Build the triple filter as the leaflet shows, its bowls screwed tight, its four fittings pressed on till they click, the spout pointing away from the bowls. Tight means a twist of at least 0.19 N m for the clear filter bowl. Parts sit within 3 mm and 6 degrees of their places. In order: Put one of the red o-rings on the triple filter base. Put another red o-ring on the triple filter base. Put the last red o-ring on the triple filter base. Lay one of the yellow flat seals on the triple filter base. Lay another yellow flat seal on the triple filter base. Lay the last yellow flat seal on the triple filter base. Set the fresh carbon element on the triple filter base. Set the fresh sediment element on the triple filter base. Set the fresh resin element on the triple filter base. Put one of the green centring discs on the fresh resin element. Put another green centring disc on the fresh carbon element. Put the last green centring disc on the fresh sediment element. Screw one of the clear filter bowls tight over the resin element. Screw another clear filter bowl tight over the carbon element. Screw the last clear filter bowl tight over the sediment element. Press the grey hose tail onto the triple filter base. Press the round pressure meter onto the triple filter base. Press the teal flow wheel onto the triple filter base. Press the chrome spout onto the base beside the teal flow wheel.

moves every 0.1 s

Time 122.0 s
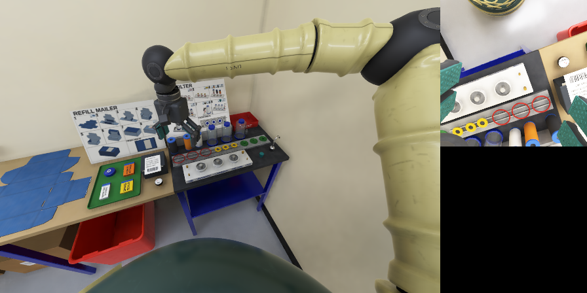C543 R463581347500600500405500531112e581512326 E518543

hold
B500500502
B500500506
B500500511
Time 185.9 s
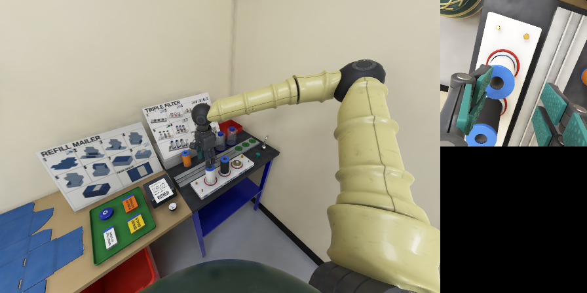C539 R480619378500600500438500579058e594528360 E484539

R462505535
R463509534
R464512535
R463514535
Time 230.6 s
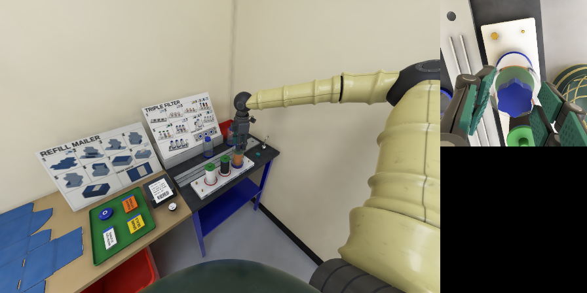C539 R523618402500600500522500402052e623526343 E484539

R498499499500485500500
R499500500500464500500
R500500500500454500500e505512502
R500500500500451500500
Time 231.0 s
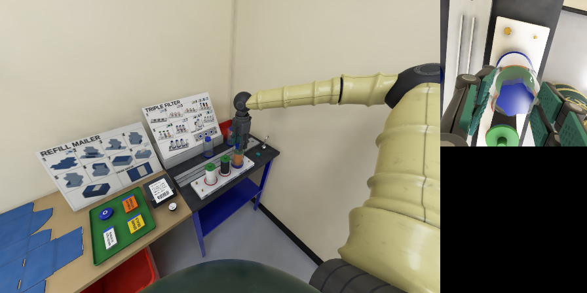C539 R523617402500600500562500422052e624529343 E484539

R500500499500450500500
R499499499500451500500
R499500499500451500500
R500500500500451500500e504511502
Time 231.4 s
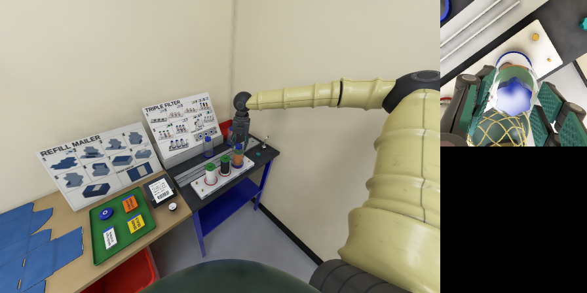C539 R523617402500600500599500487052e625532344 E484539

R500500500500451500500
R500500500500451500500
R499499499500452500500
R499499499500452500500
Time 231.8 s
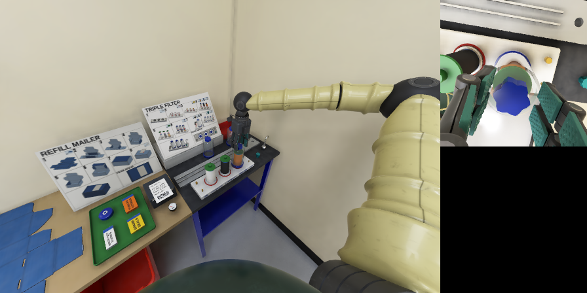C539 R523618402500600500586500551052e626536344 E484539

R500500500500451500500
R500500500500451500500e502510502
R499500500500451500500
R500500499500451500500
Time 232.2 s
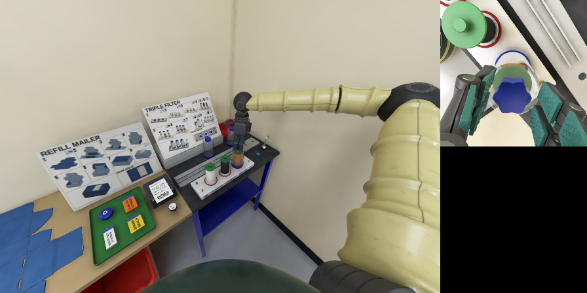C539 R523618402500600500519500598052e627539345 E484539

R500499500500451500500
R499500500500451500500
R499500500500451500500
R499500499500451500500e502508501
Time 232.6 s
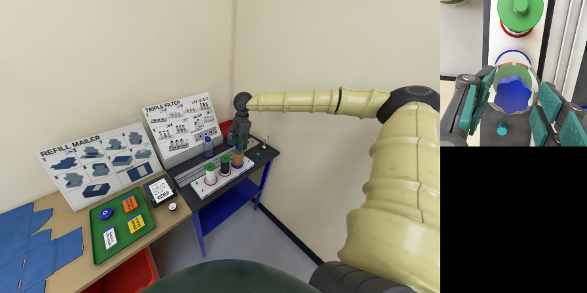C539 R523618402500600500446500584052e628541345 E484539

R500500499500451500500
R500500500500451500500
R499500500500451500500
R499500499500452500500
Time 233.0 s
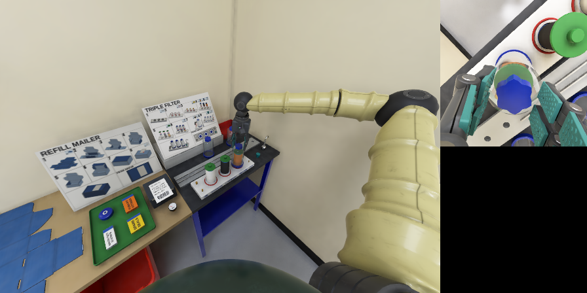C539 R523618402500600500403500524052e629544345 E484539

R500499499500466500500e501506501
R500499500500486500500
R500500500500497500500
hold
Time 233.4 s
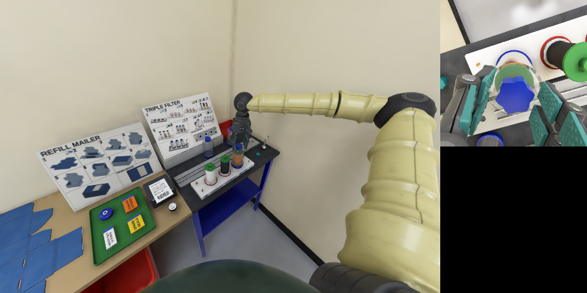C539 R523618402500600500400500493052e629546346 E484539

R499499499500501500474
hold
R499500500
hold
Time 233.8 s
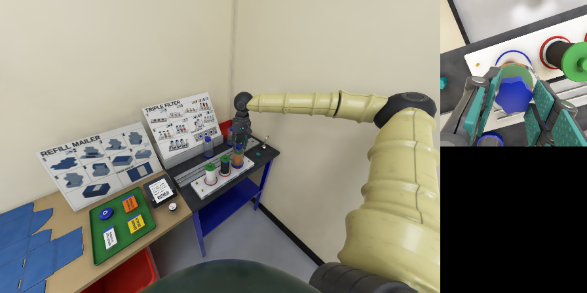C539 R523618402500600500400500494039e629546346 E484539

hold
R500500500500515500500
R500500500500536500500
R500500500500547499500
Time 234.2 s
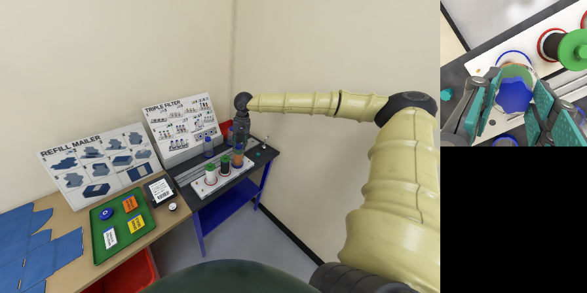C539 R523618402500600500402500521039e629545346 E484539

R500500500500549499500
R499500500500550500500e498497500
R499500500500550500500
R499500500500550500500
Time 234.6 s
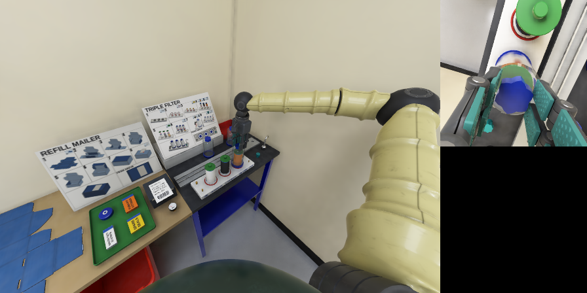C539 R523617402500600500444500583039e628542345 E484539

R499500501500550500500
R499500501499549500500
R499500501499550500500e497496501
R499501501500550500500
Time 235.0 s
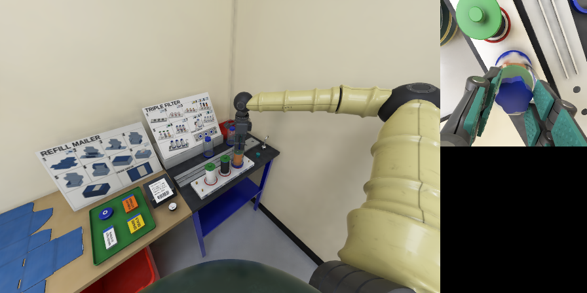C539 R523618402500600500517500599039e628539345 E484539

R499501501500550500500
R499501501499550500500
R499501502499550500500
R499501502500550500500e498496500
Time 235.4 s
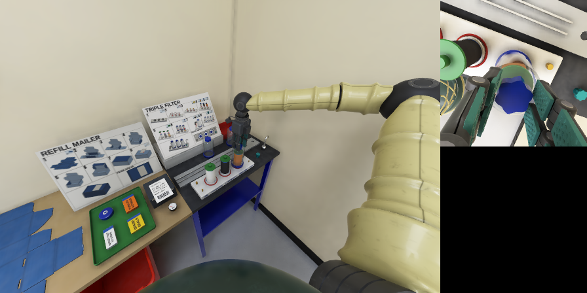C539 R523618402501600500581499559039e626536345 E484539

R500501502500550501500
R500501502500550501500
R500501502500550500500
R500501502500550501500
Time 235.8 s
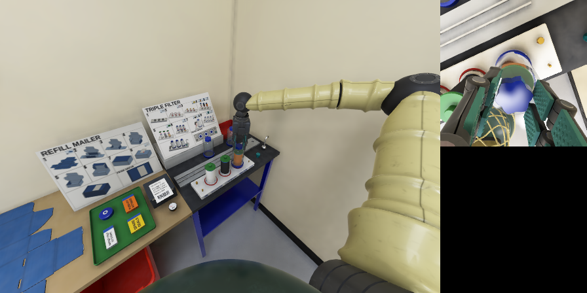C539 R523618401500600500599499485039e625533344 E484539

R500501502500550500500
R500501502500550500500e498494499
R500501502501550500500
R501501502501550500500
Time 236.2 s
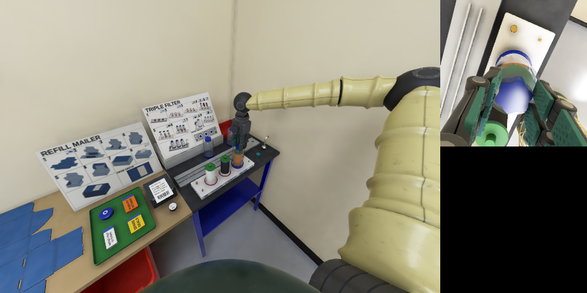C539 R523618401500600499561500421039e624529344 E484539

R501501502501540500500
R501500501501524500514
R501500501501512500513
hold
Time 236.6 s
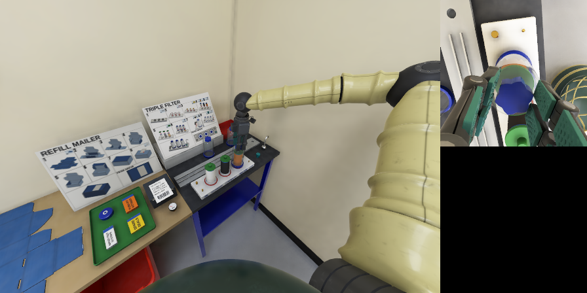C539 R523618402500600500523500403050e623526343 E484539

hold
hold
R499500500500486500500
R499500500500466500500e503510503
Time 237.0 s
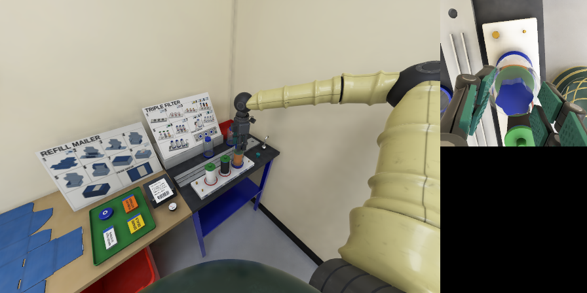C539 R523618402499600500531500405052e623527343 E484539

R499500500500454500500
R499500499500450500500
R499500499500449500500
R500500499500449500500
